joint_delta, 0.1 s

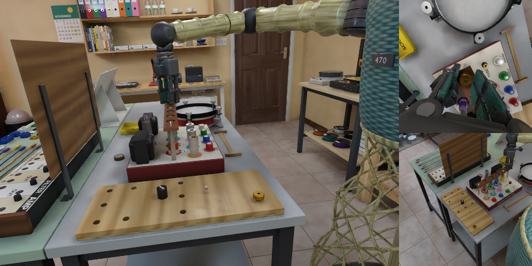R joints 101 68 74 107 -87 -84 -9, 693 -423 177, -1 0 -100, -74 67 1, 33. Torso joints 677. Base. Camera 658 527 361, -7 -94 -33, -99 10 -6

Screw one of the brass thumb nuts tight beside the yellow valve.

R501499500500499498246500 T499
